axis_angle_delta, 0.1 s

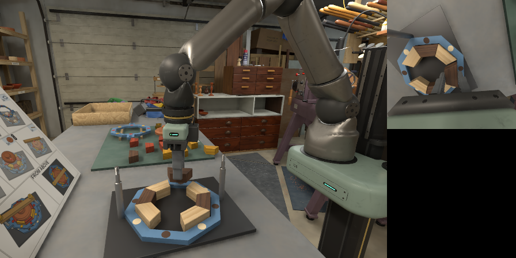R 570 83 69, 0 0 -100, -32 -95 0, 29. Base. Camera 646 517 293, -24 -93 -27, -97 24 1

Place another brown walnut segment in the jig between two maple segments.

position: -0.1 -0.1 -0.4; rotation: -0.21 0.19 0.96 0.1; gripper: 1.8
base: 0.0 0.0 0.0
